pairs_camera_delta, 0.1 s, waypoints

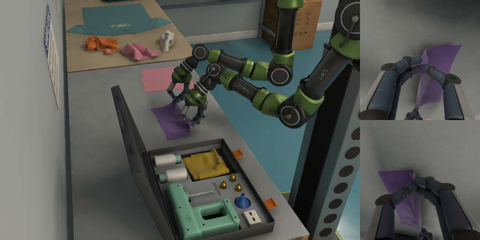R -9 -98 1652, -15 84 52, 94 -4 33, 0, tips 0 -13 142, 12 -1 142, -12 -4 144. L 46 10 1492, -14 84 52, -94 4 -33, 0, tips 0 7 142, 12 -5 143, -12 -4 146. Base. Camera 884, 0 -83 -56

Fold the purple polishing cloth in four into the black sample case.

R: position x=+25 y=+10 z=+15 rotation rx=-0.3 ry=-0.4 rz=+0.7 thumb thumb_x=+0 thumb_y=+16 thumb_z=-7 index index_x=+0 index_y=-8 index_z=-4 middle middle_x=+0 middle_y=-15 middle_z=-9 | L: position x=+25 y=+9 z=+15 rotation rx=-0.4 ry=-0.5 rz=+0.8 thumb thumb_x=+0 thumb_y=-16 thumb_z=-9 index index_x=+0 index_y=+10 index_z=-4 middle middle_x=+0 middle_y=+19 middle_z=-9 | base forward=+0 left=+1 turn_left=+0.0
